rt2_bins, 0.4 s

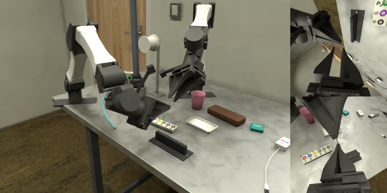R 425 63 130, -17 86 -49, 91 32 25, 1. L 406 86 155, 68 -40 -61, -10 78 -62, 22. Camera 1060 -93 453, -91 12 -40, 13 99 0

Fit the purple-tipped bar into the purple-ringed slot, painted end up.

0 128 128 128 128 128 128 255 129 127 128 127 127 128 255
